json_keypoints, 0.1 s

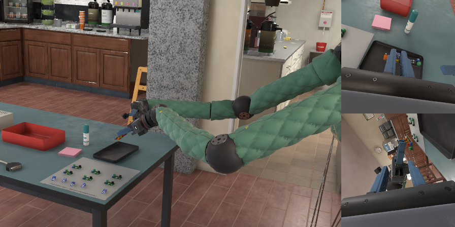R 988 -175 130, -3 100 -4, -18 -4 -98, 44. L 1005 -62 104, 84 -12 -53, -12 -99 2, 11. Camera 515 1445 667, 17 -94 -28, -98 -20 6
{"right": {"points": [992.1, -295.3, 134.0, 994.2, -174.2, 161.2, 982.7, -176.8, 98.2]}, "left": {"points": [903.9, -48.4, 166.8, 1003.0, -77.7, 104.0, 1006.8, -47.1, 103.2]}}

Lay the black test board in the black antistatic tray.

{"right": {"points": [992.9, -295.3, 133.4, 995.0, -174.2, 160.6, 983.5, -176.8, 97.5]}, "left": {"points": [914.5, -37.0, 123.2, 1014.5, -67.5, 63.3, 1018.3, -47.9, 63.1]}}
